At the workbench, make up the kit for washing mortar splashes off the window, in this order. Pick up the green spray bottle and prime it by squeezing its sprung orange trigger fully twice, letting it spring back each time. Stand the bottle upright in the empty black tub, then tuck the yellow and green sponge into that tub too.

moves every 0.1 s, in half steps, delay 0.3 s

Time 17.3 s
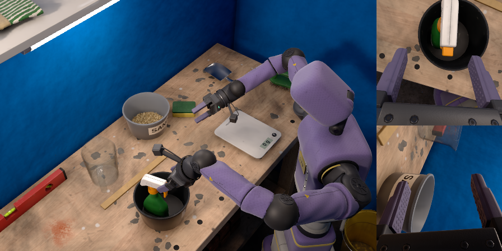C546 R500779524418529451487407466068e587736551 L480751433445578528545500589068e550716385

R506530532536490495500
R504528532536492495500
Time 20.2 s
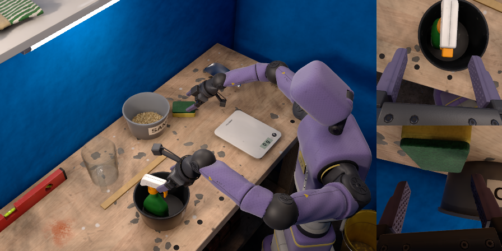C546 R492805569433573515499519402068e575748548 L479751433445578528545500589068e550716385

R511526501
R506510504
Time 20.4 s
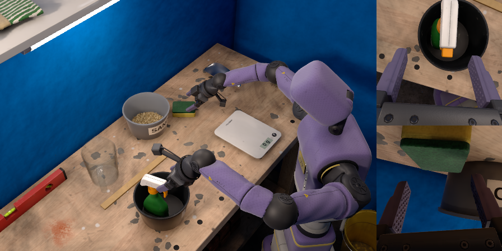C546 R492805569433573515499519402068e575748548 L479751433445578528545500589068e550716385

R504502507
R504502505498500501500
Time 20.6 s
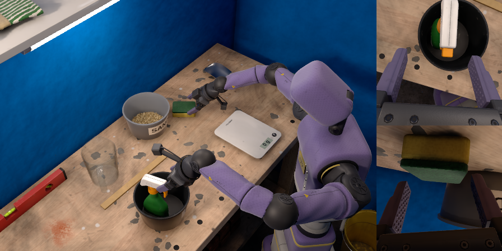C546 R494810569433573515499519402068e574749547 L479751433445578528545500589068e550716385

R503510503489500499500
R503518501479500500500
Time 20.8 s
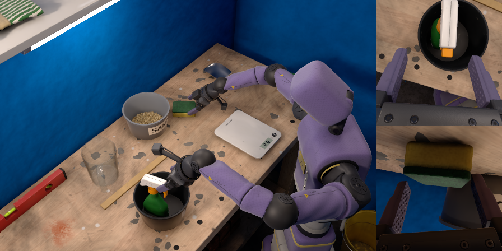C546 R494811570433573514499519402068e574750547 L479751434445578528545500589068e550716385

R503522501477500501500
R504522499479500500500
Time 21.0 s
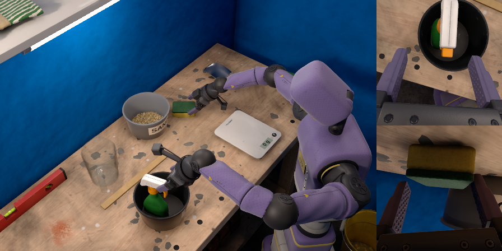C546 R494811571433573513499517401068e573751547 L479751433445578528545500589068e550716385

R505514496487500500500
hold
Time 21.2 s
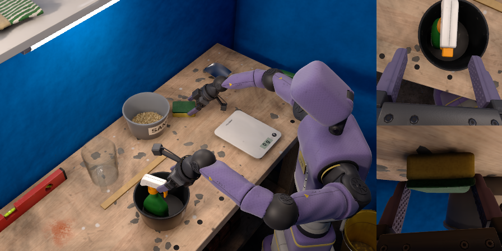C546 R494814572433574506499508400068e572754545 L479751433445578528545500589068e550716385

hold
hold
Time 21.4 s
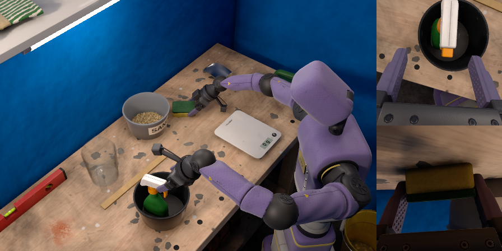C546 R493816572433574501500500400068e569758543 L479751434445578528545500589068e550716385

hold
R503496497500500500485
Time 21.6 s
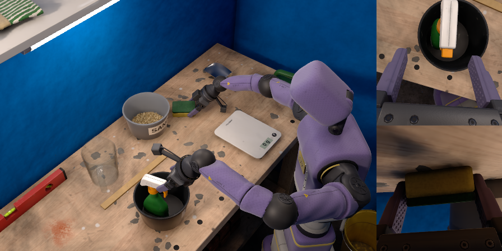C546 R494817572433574500500500400068e569759542 L479751434445578528545500589068e550716385

hold
hold
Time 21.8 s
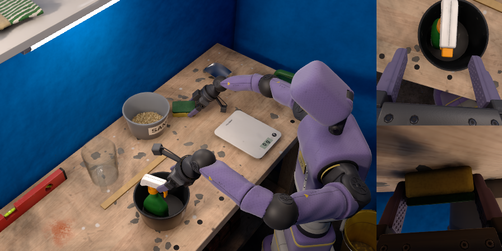C546 R494817572433574500500500400068e569759542 L479751433445578528545500589068e550716385

hold
hold
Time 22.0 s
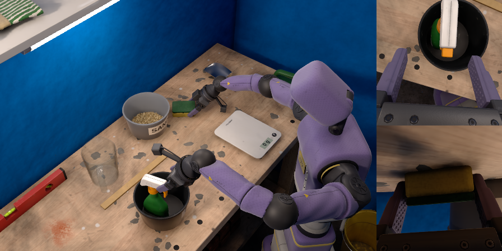C546 R493817572433574500500500400068e568759542 L479751433445578528545500589068e550716385

hold
hold
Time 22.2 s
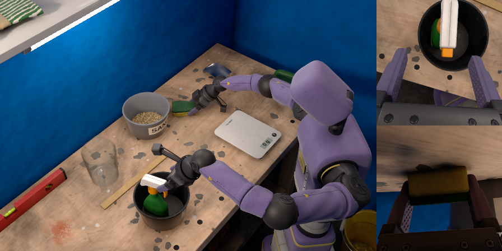C546 R493817572433574500500500400054e568759542 L479751433445578528545500589068e550716385

hold
R505466496
R505436496
R511420496492504496500
R518414496482510491500
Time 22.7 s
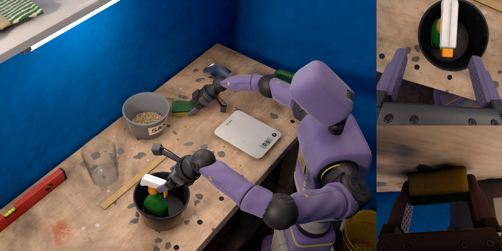C546 R493817572433574500500500400054e568759542 L479751433445578528545500589068e550716385

R520428491475514489500
R518450484473518488500
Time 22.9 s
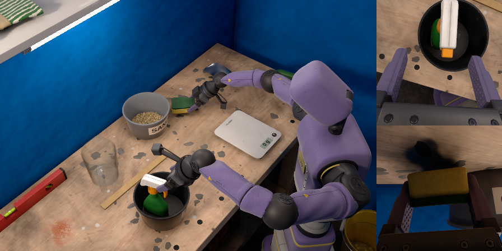C546 R493810572433574500499500400054e571754545 L479751434445578528545500589068e550716385

R511460475474522485500
R507464468477524486500
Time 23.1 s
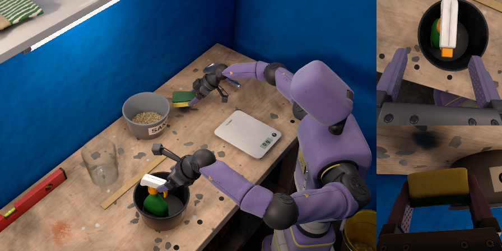C546 R495801572436577498495494400054e574748547 L479751434445578528545500589068e550716385

R505464463477526486500
R502464461477526486500
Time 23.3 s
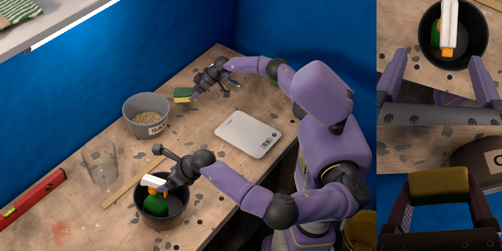C546 R497795570439579495488484402054e575745548 L479751433445578528545500589068e550716385

R501466458479528488500
R500468454479528488500
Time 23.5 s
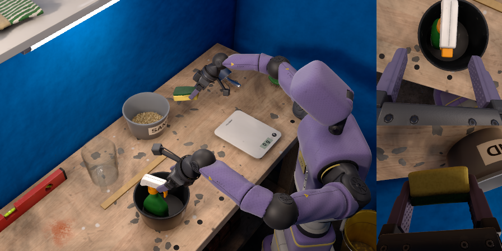C546 R497791567443582493478476405054e576743549 L479751434445578528545500589068e550716385

R497470453479528486500
R496472449479528486500
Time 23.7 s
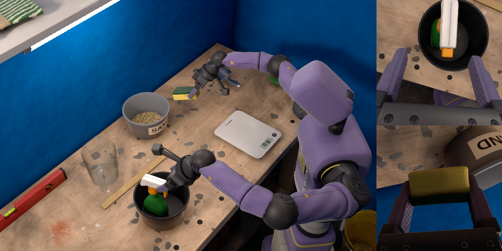C546 R497787563447584491467470411054e576742549 L479751433445578528545500589068e550716385

R494472443479528486500
R494474437479528486500e472502490
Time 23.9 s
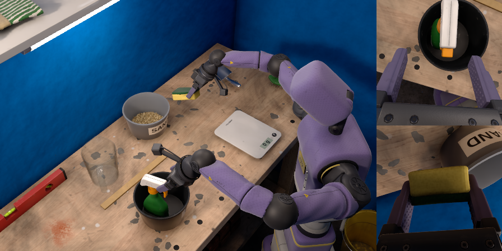C546 R497784559450586490456465417054e575741549 L479751433445578528545500589068e550716385

R493478433479528488500
R490480430481528487500
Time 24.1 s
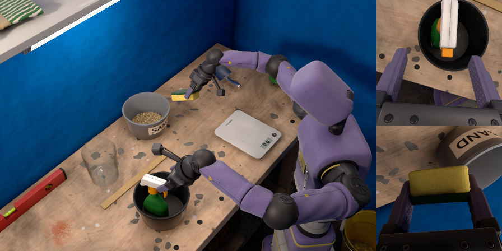C546 R496781553454588489445462426054e574741548 L479751433445578528545500589068e550716385

R488484424481526485500
R486486418479526486500
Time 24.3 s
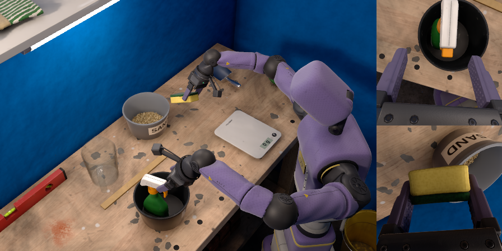C546 R495778546457589486435459436054e571741547 L479751433445578528545500589068e550716385

R486488410479528486500
R485490408480528483500
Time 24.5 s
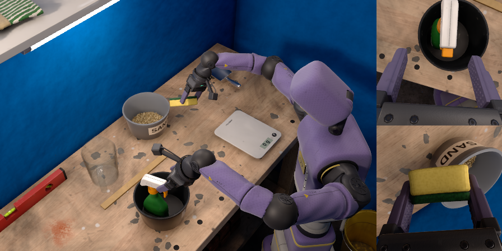C546 R493776539460590484426459446054e568742546 L479751433445578528545500589068e550716385

R483492402480528483500
R483494401481528485500
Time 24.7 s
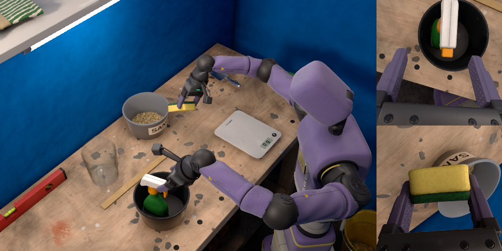C546 R491775530464591481419459458054e564743544 L479751433445578528545500589068e550716385

R482494399481528485500
R482494399481528485500
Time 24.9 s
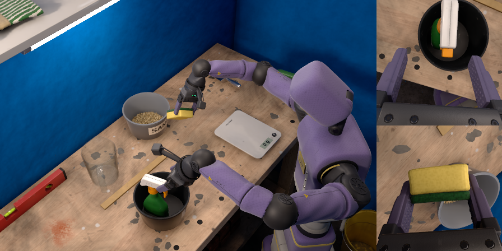C546 R489774520468592478413462470054e559744541 L479751433445578528545500589068e550716385

R480494399481528485500
R480492399481528485500
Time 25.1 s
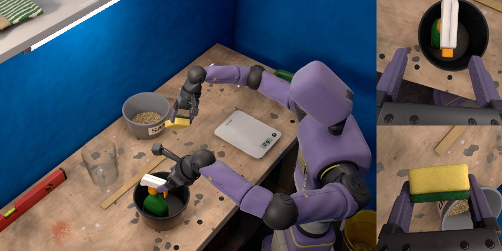C546 R487773509470592475408466482054e553745537 L479751433445578528545500589068e550716385

R482492399481528485500
R482494399481528485500
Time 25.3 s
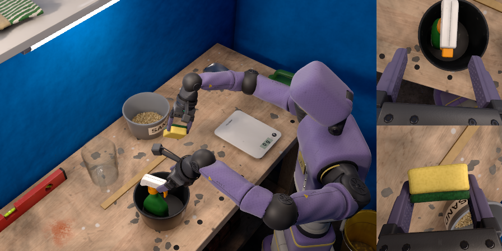C546 R484773498473592471405470495054e548746531 L479751433445578528545500589068e550715385

R482494399481528485500
R481494401481528485500
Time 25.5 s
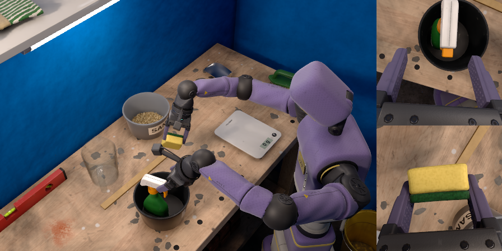C546 R482772487475591467403477507054e543746525 L479751433445578528545500589068e550715385

R483494409481526487500
R486494418484522488500
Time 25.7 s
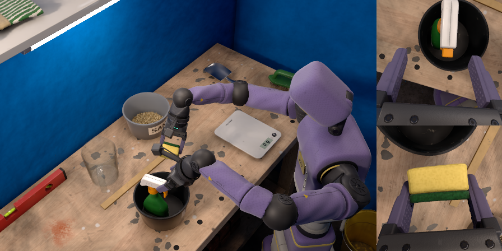C546 R479772475477590463403483519054e539746517 L479751433445578528545500589068e550715385

R493494452489514493500
hold
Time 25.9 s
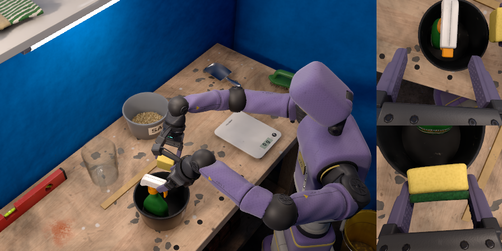C546 R477771464479589459405491531054e535745509 L479751433445578528545500589068e550715385

hold
hold
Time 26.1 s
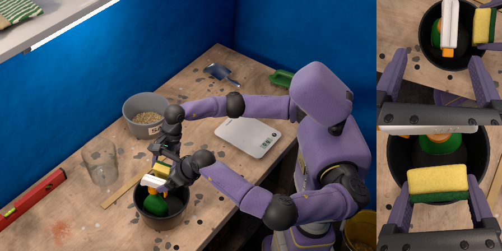C546 R475771455480587456408498539054e533744502 L479751433445578528545500589068e550715385

hold
hold
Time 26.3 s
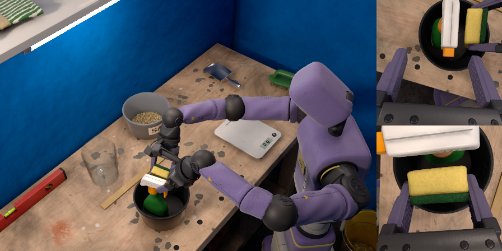C546 R474770453479587455409500541054e533743500 L479751433445578528545500589068e550715385

R505500503
R506502504
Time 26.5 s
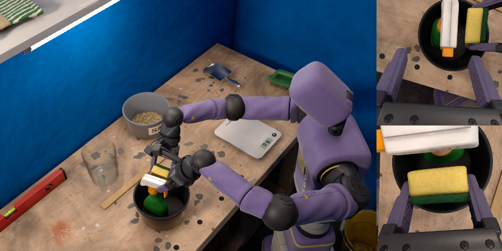C546 R474770453479587455409500541054e533743500 L479751433445578528545500589068e550715385

hold
hold
R507504502
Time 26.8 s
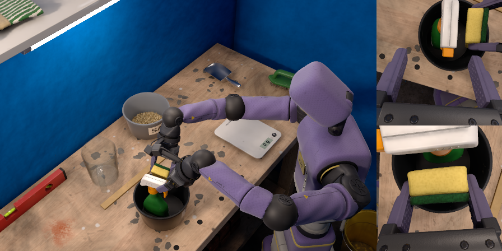C546 R474771453479587455409500541054e533744500 L479751433445578528545500589068e550715385

R504534501
R504568501
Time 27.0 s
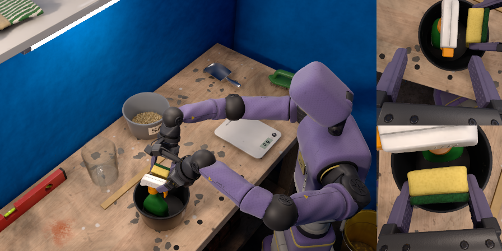C546 R474771454479587455409500541054e533744501 L479751433445578528545500589068e550715385

R504588501
R505594503
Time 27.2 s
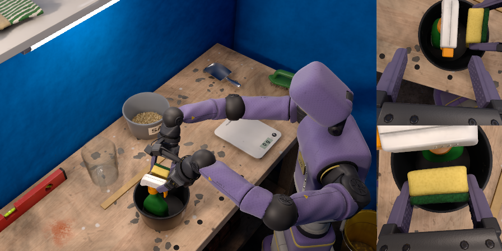C546 R474771454479587455409500541054e533744501 L479751433445578528545500589068e550715385

R505582503
R507564502
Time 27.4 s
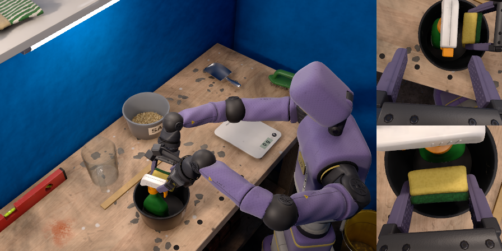C546 R474779454479587455409500541054e534748501 L479751433445578528545500589068e550715385

R506544500
R504528501
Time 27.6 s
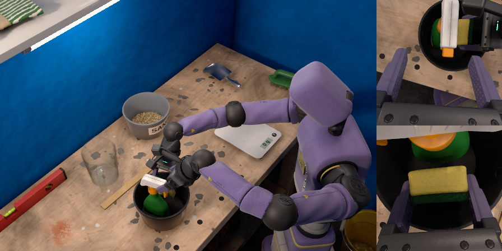C546 R474790454479587455409500541054e535753501 L479751433445578528545500589068e550715385

R507514502
hold
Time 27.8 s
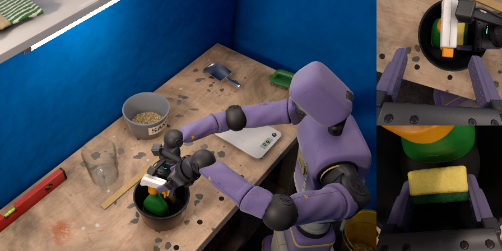C546 R474797454479587454409500541054e536756500 L479751433445578528545500589068e550715385

R506498500
hold
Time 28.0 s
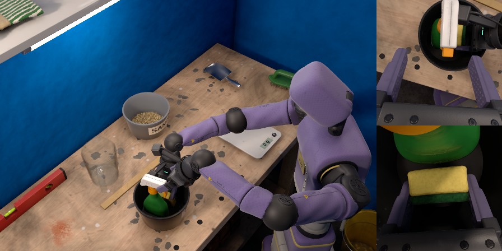C546 R474801454479587454409500541054e536757499 L479751433445578528545500589068e550715385

R504498501500500500514
hold
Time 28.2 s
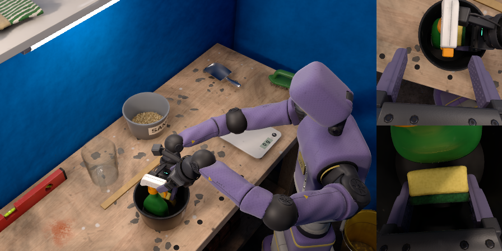C546 R474802454479587455409500541054e536758499 L479751433445578528545500589068e550715385

hold
hold
